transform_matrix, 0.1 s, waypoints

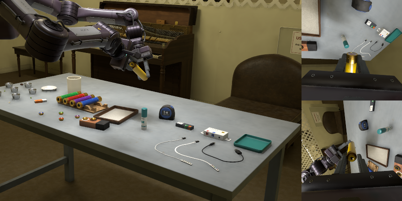R 555 -32 296, 55 66 -52, -40 -33 -85, 29. L 638 70 221, 8 -54 -84, 84 -42 35, 29. Camera 204 -1439 578, 28 91 -29, 96 -29 3
right matrix: 0.734 -0.402 0.547 0.555 -0.674 -0.332 0.660 -0.032 -0.083 -0.853 -0.515 0.296; gripper: 0.029
left matrix: 0.543 0.836 0.084 0.638 0.730 -0.420 -0.540 0.070 -0.416 0.354 -0.838 0.221; gripper: 0.029

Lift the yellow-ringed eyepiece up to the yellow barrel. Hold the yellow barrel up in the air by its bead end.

right matrix: 0.838 0.010 0.546 0.555 -0.423 -0.620 0.661 -0.032 0.345 -0.784 -0.515 0.295
left matrix: 0.542 0.836 0.083 0.638 0.730 -0.419 -0.540 0.071 -0.417 0.354 -0.837 0.221; gripper: 0.000
